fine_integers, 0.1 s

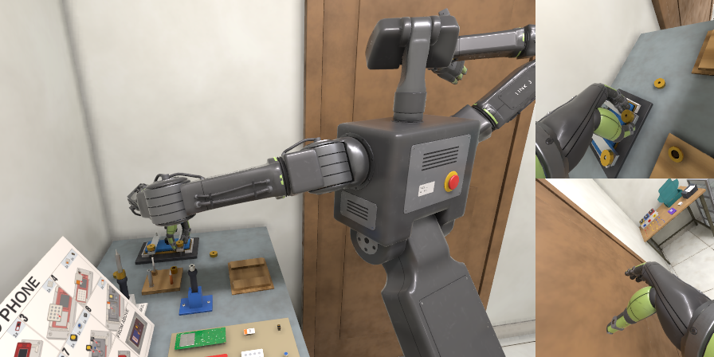R 216 -382 586, 82 -55 -14, -57 -80 -20, 96, tips 15 -12 123, 21 106 124, 4 106 125, -13 107 122, -28 104 102. L 499 437 59, 0 1 -100, -58 81 1, 28, tips 16 -26 125, 23 -69 125, 7 -68 125, -10 -43 56, -22 -42 51. Base. Camera -447 625 578, 83 -46 -32, -49 -87 -2
21591,-38170,58590,20298,-8565,18697,9600,1494,-1205,12306,2111,10566,12424,395,10633,12532,-1255,10669,12162,-2813,10437,10222,49940,43679,5907,-9635,29852,127,2775,1595,-2594,12455,2348,-6931,12530,686,-6809,12488,-1001,-4312,5623,-2181,-4161,5068,0,0,0

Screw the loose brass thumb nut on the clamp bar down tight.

21535,-38246,58568,20311,-8562,18681,9600,1492,-1200,12307,2112,10562,12425,393,10631,12533,-1256,10666,12164,-2814,10435,10224,49852,43568,6071,-14604,27683,69,3100,1590,-2360,12452,2346,-6961,12530,670,-6933,12487,-1001,-4162,5923,-2182,-4061,5368,-14,-5,3
